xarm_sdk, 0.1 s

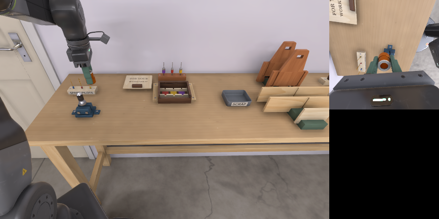R 417 -318 1012, 0 0 -100, -87 50 0, 34. Base. Camera -192 -136 1362, 54 -51 -67, -68 -73 1
arm.set_servo_cartesian([416.7, -317.6, 1012.5, -179.8, 0.3, -119.8])
arm.set_gripper_position(261)
base.move(0.0, 0.0, 0.0)

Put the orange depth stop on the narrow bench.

arm.set_servo_cartesian([411.8, -351.4, 998.6, -179.9, 0.3, -147.8])
arm.set_gripper_position(175)
base.move(0.1, 0.0, 0.0)
